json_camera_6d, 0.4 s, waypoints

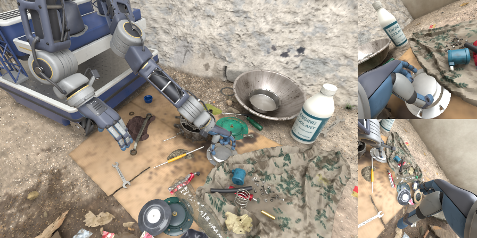R -174 43 548, 2 73 68, 87 32 -37, 81, tips 13 -10 103, 18 89 104, 3 90 105, -11 90 102. L 173 122 786, 14 93 33, -96 21 -18, 45, tips 12 0 102, 13 -79 102, 5 -37 62, -8 -34 55. Camera 657, -2 -74 -68
{"right": {"position": [-0.174, 0.043, 0.548], "rotation": [0.487, -0.600, 0.634, 0.873, 0.316, -0.372], "gripper": 0.081, "thumb": [0.013, -0.010, 0.103], "index": [0.018, 0.089, 0.104], "middle": [0.003, 0.090, 0.105], "ring": [-0.011, 0.090, 0.102]}, "left": {"position": [0.173, 0.122, 0.786], "rotation": [0.235, 0.294, -0.926, -0.962, 0.207, -0.179], "gripper": 0.045, "thumb": [0.012, 0.000, 0.102], "index": [0.013, -0.079, 0.102], "middle": [0.005, -0.037, 0.062], "ring": [-0.008, -0.034, 0.055]}}

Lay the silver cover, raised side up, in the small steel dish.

{"right": {"position": [-0.174, 0.043, 0.548], "rotation": [0.487, -0.600, 0.635, 0.873, 0.315, -0.373], "gripper": 0.081, "thumb": [0.013, -0.010, 0.103], "index": [0.018, 0.089, 0.104], "middle": [0.003, 0.090, 0.105], "ring": [-0.011, 0.090, 0.102]}, "left": {"position": [0.172, 0.131, 0.791], "rotation": [0.237, 0.289, -0.927, -0.962, 0.201, -0.184], "gripper": 0.045, "thumb": [0.012, 0.000, 0.101], "index": [0.013, -0.079, 0.102], "middle": [0.005, -0.037, 0.062], "ring": [-0.009, -0.034, 0.056]}}
